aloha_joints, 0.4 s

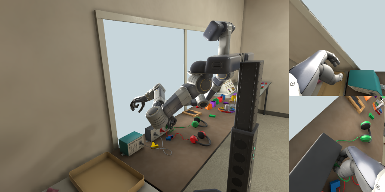R joints 2 38 -49 53 16 -94 129, 494 -87 819, -1 34 -94, -6 -94 -34, 5, tips 11 37 123, 24 58 126, 5 56 126, -10 43 56, -22 41 51. L joints 61 62 -88 115 9 -90 74, 517 288 1104, 30 17 -94, -81 -47 -34, 31, tips 15 -24 124, 24 -70 125, 6 -70 125, -10 -40 66, -21 -39 59. Torso joints 702. Base. Camera -293 1020 1489, 68 -69 -25, -72 -69 -7
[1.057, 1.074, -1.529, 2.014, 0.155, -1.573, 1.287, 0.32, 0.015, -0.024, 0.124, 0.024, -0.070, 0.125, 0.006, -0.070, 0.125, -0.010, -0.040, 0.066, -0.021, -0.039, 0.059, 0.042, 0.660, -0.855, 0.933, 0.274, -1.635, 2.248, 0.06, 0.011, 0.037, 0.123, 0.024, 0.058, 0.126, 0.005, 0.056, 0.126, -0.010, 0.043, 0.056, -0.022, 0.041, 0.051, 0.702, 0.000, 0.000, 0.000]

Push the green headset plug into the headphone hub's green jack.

[1.054, 1.074, -1.529, 2.012, 0.155, -1.573, 1.287, 0.32, 0.015, -0.023, 0.124, 0.023, -0.070, 0.125, 0.006, -0.070, 0.125, -0.010, -0.040, 0.066, -0.021, -0.039, 0.059, 0.061, 0.678, -0.879, 0.933, 0.281, -1.609, 2.241, 0.00, 0.022, 0.081, 0.097, 0.018, 0.032, 0.113, 0.004, 0.034, 0.112, -0.010, 0.043, 0.056, -0.022, 0.041, 0.051, 0.702, 0.001, 0.000, 0.000]
